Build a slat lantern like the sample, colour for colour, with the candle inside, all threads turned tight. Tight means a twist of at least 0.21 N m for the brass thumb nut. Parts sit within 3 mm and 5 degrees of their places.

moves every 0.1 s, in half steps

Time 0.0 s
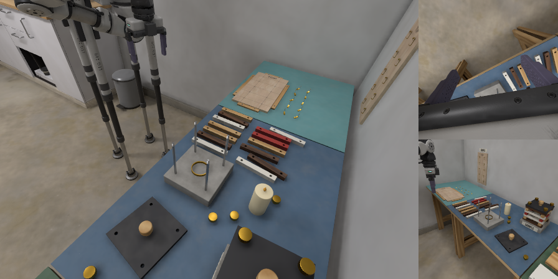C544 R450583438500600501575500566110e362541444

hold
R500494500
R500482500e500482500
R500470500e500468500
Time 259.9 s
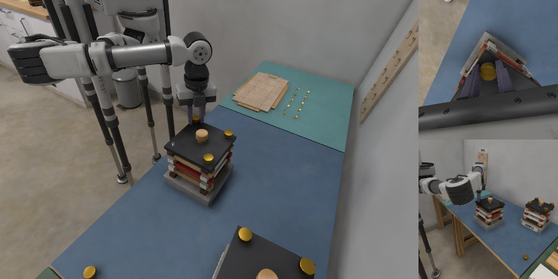C544 R495610382500600501598500519026e407556364

R500500498500618500500
R500500498500618500500
R500500498500620500500
R500500498500620500500
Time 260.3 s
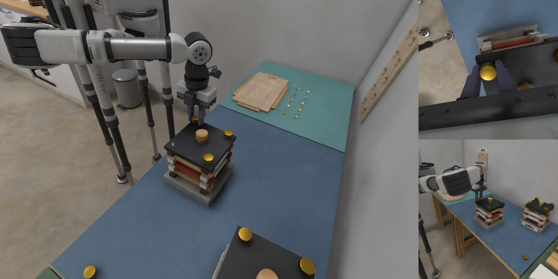C544 R495610382500600501582501442026e407547366

R500500498500620500500
R500500498500618500500e500488504
R500500498500618500500e500494502
R500500498500618500500e498506498
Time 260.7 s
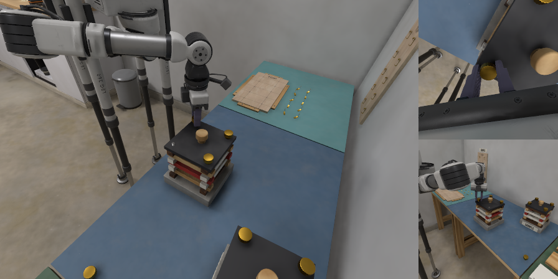C544 R495610382500600501514501401026e407543368

R500500498500618500500e498500500
R500500500500618500500
R500500500500618500500e500494502
R500500500500618500500e496496502
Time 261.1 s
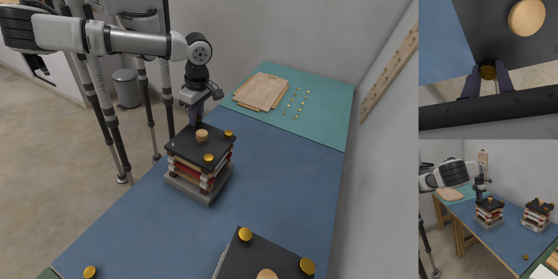C544 R495610381499600501438500422026e407541368

R500500500500618500500e498508498
R500500500500618500500e498500500
R500500500500618500500e498498500
R500500500500618500500e498504498
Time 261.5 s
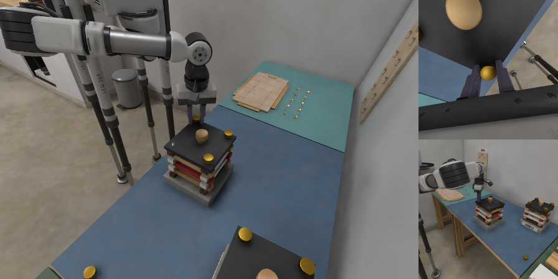C544 R495610381499600501400500492026e407542368

R500500500500618500500e500496502
R500498500500618500500e500508498
R502498500500618500500e500498500
R502498500500610500500
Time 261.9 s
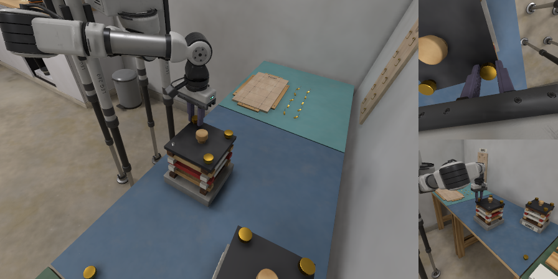C544 R495610381499600501425499567026e407543368

R502498500500572500500
R502498500500530500500
hold
hold
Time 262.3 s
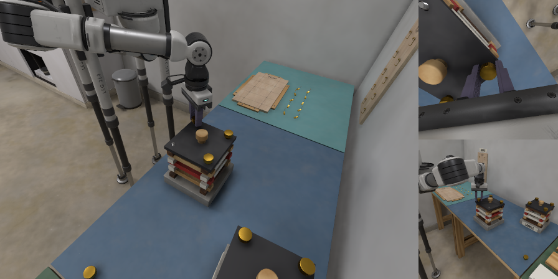C544 R495610381499600501451499587026e407539369

R502498500500500500510
R502498500500500500508
hold
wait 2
R500500500
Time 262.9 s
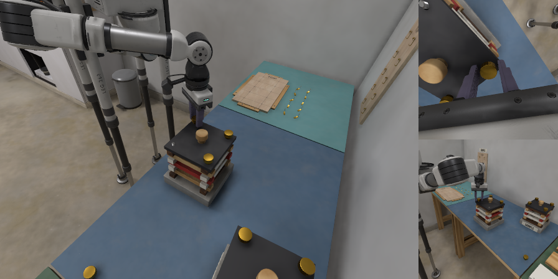C544 R495610381499600501451499587034e407539369

R500500500500492500500
R500500500500454500500
R500500500500412500500
R500502500500388500500e496552482
